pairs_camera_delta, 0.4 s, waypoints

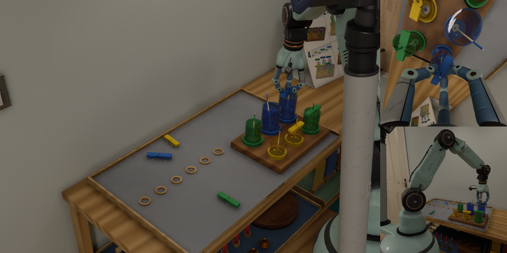R 311 -118 1547, 1 81 58, -70 -42 58, 19, tips 0 -20 147, 13 8 146, -15 9 146. Base. Camera 948, -1 -81 -58

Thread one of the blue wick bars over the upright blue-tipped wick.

position x=+0 y=+6 z=+4 grip=-15 thumb thumb_x=+0 thumb_y=+5 thumb_z=-2 index index_x=+0 index_y=-2 index_z=+0 middle middle_x=+0 middle_y=-3 middle_z=-1 | base forward=+0 left=+0 turn_left=+0.0
